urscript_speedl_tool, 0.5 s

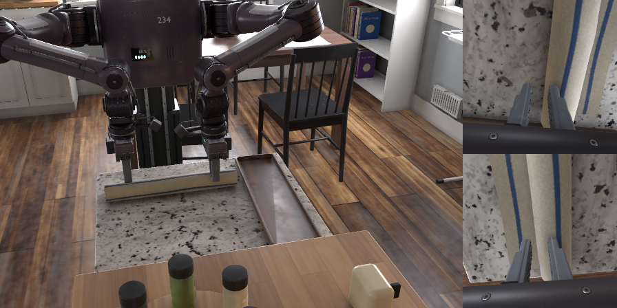R -286 669 1137, 0 100 -2, 22 -2 -98, 20. L -51 668 1138, 0 100 0, -22 0 98, 19. Base. Camera 727, 0 47 88, 100 1 0

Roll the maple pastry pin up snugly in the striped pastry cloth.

speedl(in_tool([-0.001, -0.075, -0.023, 0.00, 0.00, 0.00]), a=5) # right
rq_move(217) # right
speedl(in_tool([0.000, 0.107, 0.003, 0.00, 0.00, 0.00]), a=5) # left
rq_move(211) # left
set_base([0.000, 0.000, 0.000])
